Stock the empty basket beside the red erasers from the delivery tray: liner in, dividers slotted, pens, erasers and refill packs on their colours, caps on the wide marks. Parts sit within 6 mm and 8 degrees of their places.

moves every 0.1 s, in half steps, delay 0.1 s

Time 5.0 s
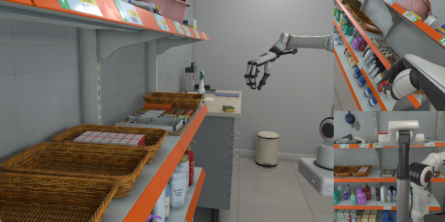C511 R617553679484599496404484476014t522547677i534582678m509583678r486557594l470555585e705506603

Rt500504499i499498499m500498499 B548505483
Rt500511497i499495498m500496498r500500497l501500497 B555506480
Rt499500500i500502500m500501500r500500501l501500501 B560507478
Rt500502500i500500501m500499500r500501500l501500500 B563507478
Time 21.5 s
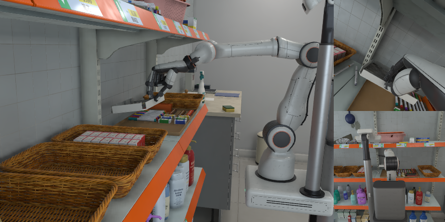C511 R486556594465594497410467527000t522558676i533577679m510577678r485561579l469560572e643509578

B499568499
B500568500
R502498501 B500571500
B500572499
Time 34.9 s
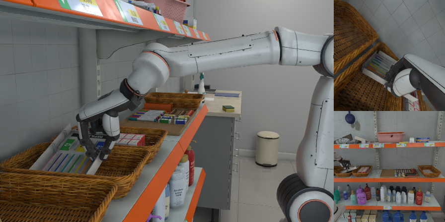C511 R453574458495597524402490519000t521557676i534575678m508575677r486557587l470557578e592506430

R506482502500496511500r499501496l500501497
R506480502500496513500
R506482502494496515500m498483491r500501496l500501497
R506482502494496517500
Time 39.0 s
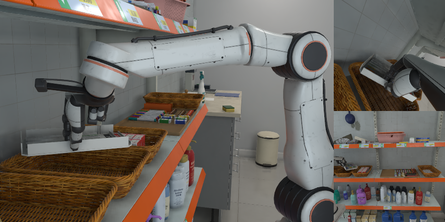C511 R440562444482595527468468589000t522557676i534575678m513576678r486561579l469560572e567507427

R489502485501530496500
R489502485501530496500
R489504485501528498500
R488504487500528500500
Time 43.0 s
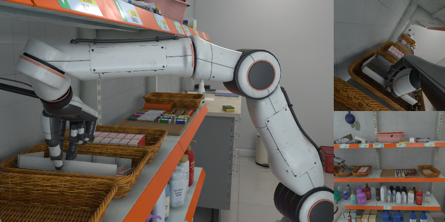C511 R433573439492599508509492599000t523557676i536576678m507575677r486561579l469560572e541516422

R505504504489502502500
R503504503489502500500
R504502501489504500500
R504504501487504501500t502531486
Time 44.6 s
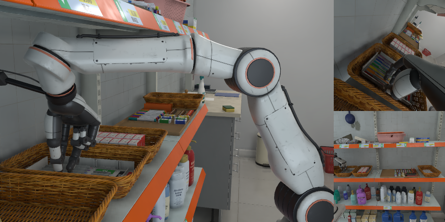C511 R433576439491599493513508599009t522551676i535582678m506580677r486560583l469558575e542515426

Ri499500500m502502501r500500506
Rr500500505l501500502
Rm501501500r500500503l500500502
Rr500500503l501499504
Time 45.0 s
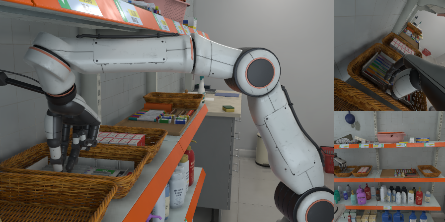C511 R433576439491599493513508599011t521550677i534583678m508583678r486559590l469556580e542515426

Rr500500502
Rr500499502
Rl500500501
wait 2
R503492499506500500500
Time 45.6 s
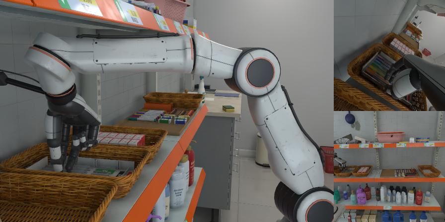C511 R433576439491599493513508599012t521550677i534583678m509583678r486557594l470555584e542515426

R503484499511500498500
R503480499516500497500
R503480503518500498500
R509480522520502499500
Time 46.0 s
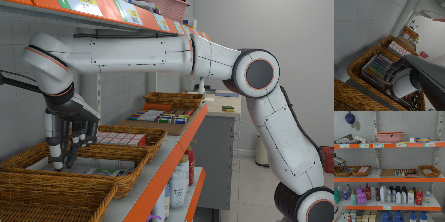C511 R433573440492600500513501599012t521550677i534583678m509583678r486557594l470555584e541516424

R515480546523502502500
R522482572524504505500
R526482589524504505500
R527484598524504505500
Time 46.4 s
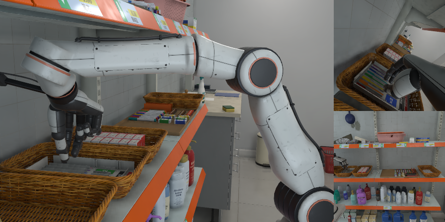C511 R435569449491598516515485598012t521550677i534583678m509583678r486557594l470555584e544514424

R525484597523504507500
R527482598521506506500
R528482596518504504500
R528486600515504506500
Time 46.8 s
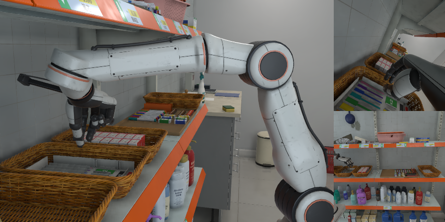C511 R440566471487594532518470594012t521550677i534583678m509583678r486557594l470555584e551511428

R528488602515504506500
R528492600515504506500
R527496598512504507500
R528498600511504506500
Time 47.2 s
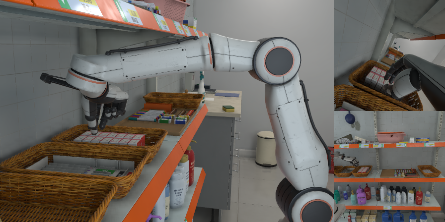C511 R445563493485590541522462590012t521550677i534583678m509583678r486557594l470555584e556509432

R528498602509502505500
R527500598507502505500
R526500589505502504500
R520500567503502503500
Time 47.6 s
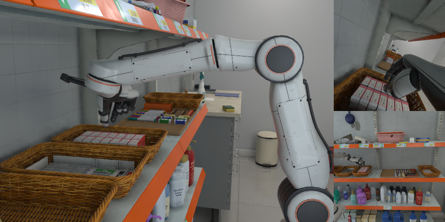C511 R450563515482587546524459588012t521550677i534583678m509583678r486557594l470555584e560508436

R513498545
R507498522
hold
hold
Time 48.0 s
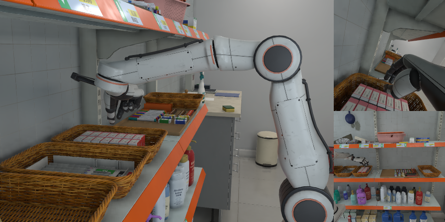C511 R453564526481586547526458587012t521550677i534583678m509583678r486557594l470555584e560508438

hold
hold
hold
R501500498
hold
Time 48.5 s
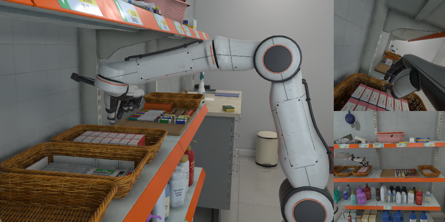C511 R453564526481586547526458587012t521550677i534583678m509583678r486557594l470555584e560508438

hold
hold
B500498500
B500492500
B500482500
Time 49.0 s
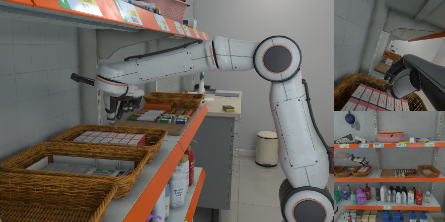C511 R453564526481586547526458587012t521550677i534583678m509583678r486557594l470555584e560508438

B500471500
B500462500
B500454500
B500448500
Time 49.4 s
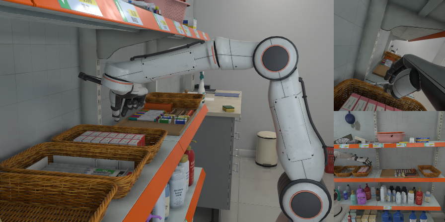C511 R456564539481586548526458587012t521550677i534583678m509583678r486557594l470555584e563508449

B500442500
B499437500
B499433500
B500431500
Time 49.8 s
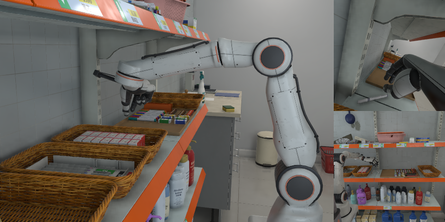C511 R463564564481586548526458587012t521550677i534583678m509583678r486557594l470555584e569508473

B500431500
B500432500
B500435499
B500439500
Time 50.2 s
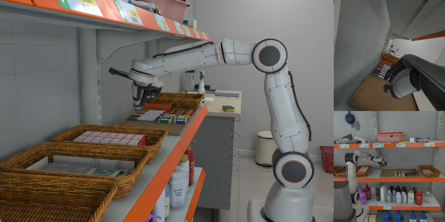C511 R470564593481586547526458587012t521550677i534583678m509583678r486557594l470555584e576508502

B499444500
B499450500
B500458500
B500466500
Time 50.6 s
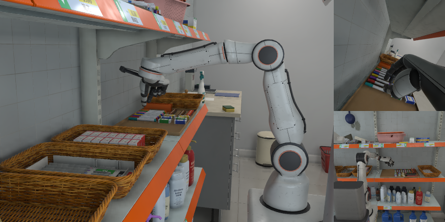C511 R476564616481586547526458587012t521550677i534583678m509583678r486557594l470555584e583508525

B500475500
B500485500
hold
hold
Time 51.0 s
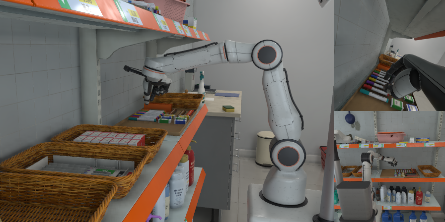C511 R479564626481586547526458587012t521550677i534583678m509583678r486557594l470555584e586508537

R502498501500500500500 B500500500
R507500522497500501500
R515502546493500502500
R522504572489500502500
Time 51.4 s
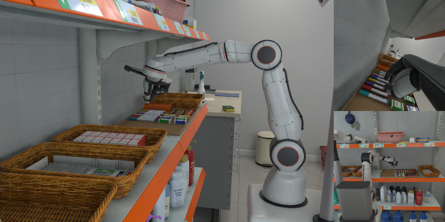C511 R479564628481587546526459588012t521550677i534583678m509583678r486557594l470555584e585508537

R527504592484500503500
R530506603483500504500
R531506606485500505500
R532506608485500505500
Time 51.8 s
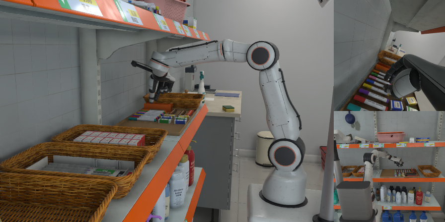C511 R484566648479591535527471592012t521550677i534583678m509583678r486557594l470555584e584509543

R533508606485500505500
R533508606487500506500
R533510606488500508500
R532510608488498508500
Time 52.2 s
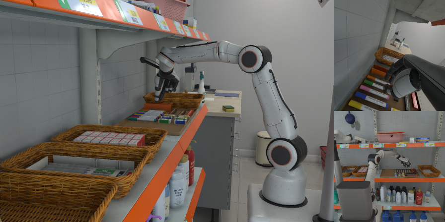C511 R490569670476594524527483595012t521550677i534583678m509583678r486557594l470555584e580513553

R531512604488498508500
R532514597488498508500
R530514590490498509500
R524512571493500508500
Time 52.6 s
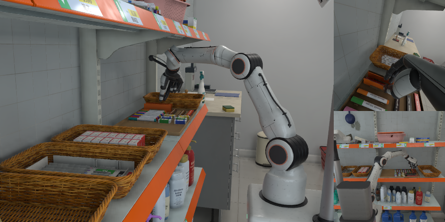C511 R496572692471595513526495596012t521550677i534583678m509583678r486557594l470555584e576520568

R516508549495500507500
R510504530
R507502515499500502500
R504498506
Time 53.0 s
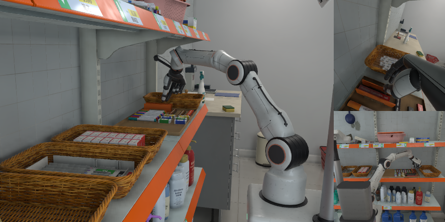C511 R498574702467594509526500597012t521550677i534583678m509583678r486557594l470555584e575527578

hold
R503498499
Rm500500501
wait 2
R493490489502498501500
